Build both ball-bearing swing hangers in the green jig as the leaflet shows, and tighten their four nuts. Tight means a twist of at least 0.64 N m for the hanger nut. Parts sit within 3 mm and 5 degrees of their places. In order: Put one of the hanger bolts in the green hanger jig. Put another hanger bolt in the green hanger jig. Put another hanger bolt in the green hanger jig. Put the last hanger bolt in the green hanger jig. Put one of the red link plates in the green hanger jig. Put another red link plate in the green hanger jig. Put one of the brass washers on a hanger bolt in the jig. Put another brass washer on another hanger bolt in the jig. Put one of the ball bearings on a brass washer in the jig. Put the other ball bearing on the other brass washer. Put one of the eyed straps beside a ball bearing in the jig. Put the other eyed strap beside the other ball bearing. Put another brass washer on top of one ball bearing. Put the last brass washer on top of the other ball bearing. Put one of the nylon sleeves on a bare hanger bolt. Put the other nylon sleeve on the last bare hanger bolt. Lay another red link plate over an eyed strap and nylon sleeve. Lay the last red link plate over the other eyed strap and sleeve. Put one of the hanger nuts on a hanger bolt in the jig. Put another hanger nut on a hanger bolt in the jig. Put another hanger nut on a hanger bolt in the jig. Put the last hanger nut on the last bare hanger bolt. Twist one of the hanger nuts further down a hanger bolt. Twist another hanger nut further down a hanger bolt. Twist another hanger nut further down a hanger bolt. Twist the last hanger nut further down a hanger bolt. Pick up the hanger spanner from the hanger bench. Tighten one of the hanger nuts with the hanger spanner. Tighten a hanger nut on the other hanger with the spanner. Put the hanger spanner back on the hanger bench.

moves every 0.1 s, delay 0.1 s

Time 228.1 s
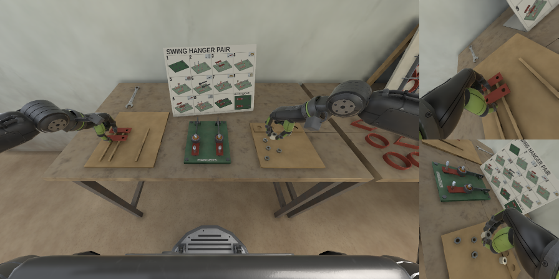C550 R551594335502600500426501567013t516531624i524559625m506560626r490543556l478542551e626541270 L402606347499600503499503400021t515479625i515428625m506457574r490460566l479461560e368547252 E500550

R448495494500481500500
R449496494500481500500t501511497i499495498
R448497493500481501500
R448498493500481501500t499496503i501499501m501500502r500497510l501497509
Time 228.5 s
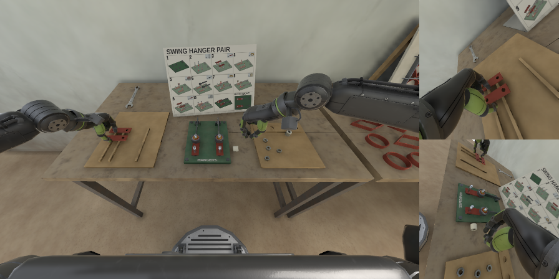C550 R528593332501600500410501543000t516542621i523554624m506553623r490543556l478542551e615537286 L402607347499600503499503400021t515479625i515428625m506457574r490460566l479461560e369547252 E500550

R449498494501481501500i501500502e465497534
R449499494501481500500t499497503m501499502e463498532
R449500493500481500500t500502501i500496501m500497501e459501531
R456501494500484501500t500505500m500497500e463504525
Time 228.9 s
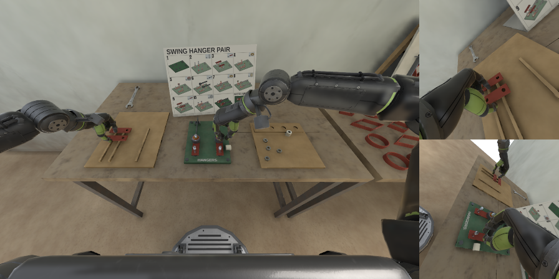C550 R505593330502600500401501515001t515538625i524554626m507553625r490540566l479539560e599536301 L402607347499600503499503400021t515479625i515428625m506457574r490460566l479461560e369547252 E500550

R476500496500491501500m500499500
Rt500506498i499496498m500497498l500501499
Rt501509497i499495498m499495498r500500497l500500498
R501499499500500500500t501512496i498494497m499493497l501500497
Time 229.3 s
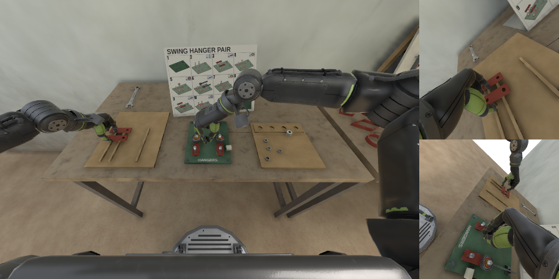C550 R499593329501600500400501507000t515541624i524550626m507551625r490540566l479539559e594537304 L402607347499600503499503400021t515479625i515428625m506457574r490460566l479461560e369547252 E500550

Rt501507498i499497499m500497499r500500498l501500498
Rt501500500i500505501m500496498r500500499
Rt500482503i502522504m499488483
Rt499466503i498538503m498487466r500500501l500500501
